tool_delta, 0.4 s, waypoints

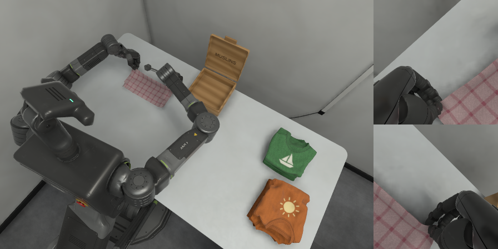R -99 1032 674, -14 98 -16, 37 21 91, 0, tips 18 49 121, 27 57 126, 4 53 123, -13 51 121, -27 53 109. L -299 1034 800, -8 98 -20, -65 -21 -73, 0, tips 15 -48 121, 18 -58 126, 4 -54 123, -12 -52 122, -28 -54 109. Base. Camera 1072, -1 91 41, 100 1 0

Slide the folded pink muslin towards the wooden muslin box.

R497511505500500500500t501521488i493482493m500496498r500501500l500500500 L498488505500500500500t504478488i502519492m501504498l500500500 B500500500
